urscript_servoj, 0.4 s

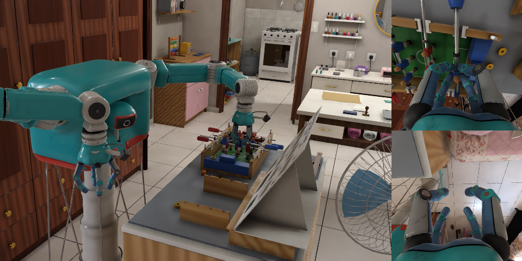R joints 63 106 -54 142 -74 81 9, 272 -364 183, 1 0 -100, -71 -70 -1, 44, tips 0 -29 123, 29 0 123, 0 29 123, -29 0 123. L joints 71 65 -64 102 -89 90 15, 464 290 124, -1 -1 -100, 81 -59 0, 13, tips 0 12 123, 12 0 122, 0 -14 123, -15 0 122. Torso joints 489. Base. Camera 852 -1131 675, -36 87 -33, 92 39 4
servoj([1.0997, 1.8586, -0.9433, 2.4816, -1.2877, 1.4129, 0.1507]) # right
rq_move(165) # right
set_thumb([0.000, -0.029, 0.123]) # right
set_index([0.029, 0.000, 0.123]) # right
set_middle([0.000, 0.029, 0.123]) # right
set_ring([-0.029, 0.000, 0.123]) # right
servoj([1.2353, 1.1277, -1.1166, 1.7770, -1.5600, 1.5672, 0.2703]) # left
rq_move(229) # left
set_thumb([0.000, 0.012, 0.123]) # left
set_index([0.012, 0.000, 0.122]) # left
set_middle([0.000, -0.014, 0.123]) # left
set_ring([-0.015, 0.000, 0.122]) # left
set_torso([0.489])
set_base([0.000, 0.000, 0.0000])

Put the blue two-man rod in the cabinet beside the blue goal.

set_ring([-0.030, 0.000, 0.123]) # right
servoj([1.1978, 1.1231, -1.1302, 1.7780, -1.5954, 1.5276, 0.1202]) # left
rq_move(254) # left
set_thumb([-0.001, 0.005, 0.119]) # left
set_index([0.003, -0.002, 0.118]) # left
set_middle([-0.003, 0.001, 0.115]) # left
set_ring([-0.001, -0.002, 0.115]) # left
set_base([0.000, 0.000, 0.0001])
